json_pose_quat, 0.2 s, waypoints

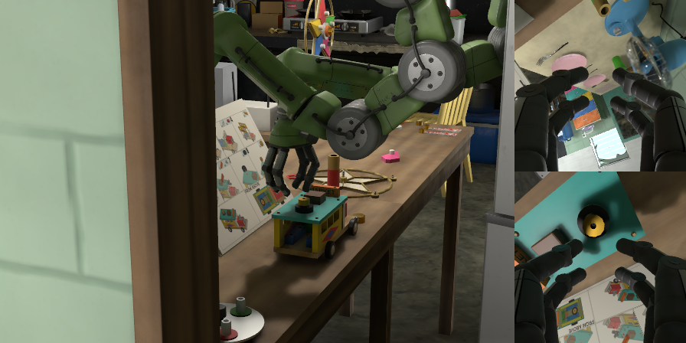R 408 76 152, -1 1 -100, 28 96 0, 35, tips 19 -26 147, 18 25 147, -18 25 146, -18 -25 147. L 574 340 322, 68 20 -71, 13 92 38, 25, tips 18 20 147, 18 -21 147, -18 -20 146, -18 20 147. Base. Camera -640 1465 677, 61 -74 -27, -77 -63 -1
{"right": {"position": [0.408, 0.076, 0.152], "rotation": [0.006, -0.140, -0.990, -0.002], "gripper": 0.035, "thumb": [0.019, -0.026, 0.147], "index": [0.018, 0.025, 0.147], "middle": [-0.018, 0.025, 0.146], "ring": [-0.018, -0.025, 0.147]}, "left": {"position": [0.574, 0.340, 0.322], "rotation": [0.349, 0.132, 0.914, 0.158], "gripper": 0.025, "thumb": [0.018, 0.020, 0.147], "index": [0.018, -0.021, 0.147], "middle": [-0.018, -0.020, 0.146], "ring": [-0.018, 0.020, 0.147]}, "base": [0.000, 0.000, 0.000]}

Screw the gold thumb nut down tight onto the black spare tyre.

{"right": {"position": [0.406, 0.084, 0.153], "rotation": [-0.006, 0.099, -0.995, 0.000], "thumb": [0.019, -0.025, 0.146], "index": [0.018, 0.026, 0.146], "ring": [-0.018, -0.026, 0.147]}, "left": {"thumb": [0.018, 0.021, 0.146]}}
